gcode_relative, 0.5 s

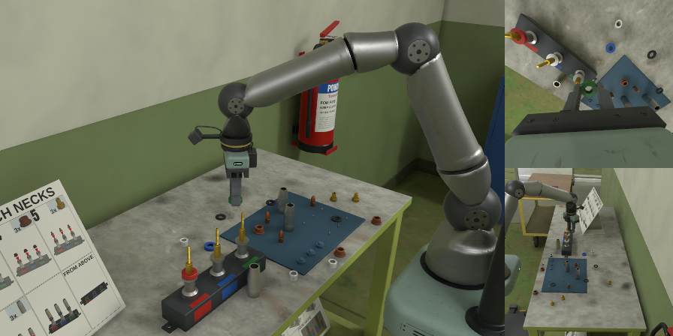R 471 295 1010, 0 0 -100, 70 -71 0, 30. Base. Camera -137 1035 1525, 55 -72 -42, -79 -61 2

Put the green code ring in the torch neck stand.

G91 G1 X-28.1 Y11.3 Z-6.1 A-0.1 B-0.1 C0.2 S19.8
